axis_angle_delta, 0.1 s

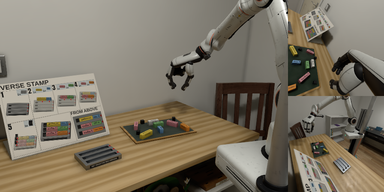R 722 109 195, 17 4 -98, 54 83 13, 28, tips 22 39 176, 33 89 178, 9 89 178, -14 57 93, -30 56 84. Camera -533 620 548, 92 -24 -29, -25 -97 2

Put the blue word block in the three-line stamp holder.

position: 0.5 0.9 -0.9; rotation: 0.10 -0.04 0.99 4.0; gripper: 2.6; thumb: 0.0 0.3 0.1; index: 0.0 0.0 0.1; middle: 0.0 0.0 0.0; ring: 0.0 0.0 0.1; little: 0.0 0.0 0.1
